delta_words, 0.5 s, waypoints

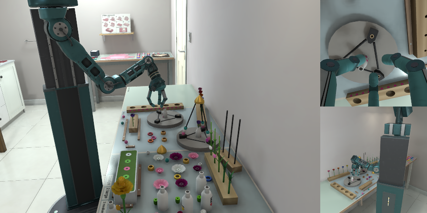R -27 502 1322, 0 100 0, -74 0 67, 36, tips 0 -26 152, 22 13 152, -23 13 152. Base. Camera 620, -1 36 93, 100 3 0

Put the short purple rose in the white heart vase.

R left 138 up 24 near 101 ccw 19 open 1t500500500i500500500m500500500 B500500500
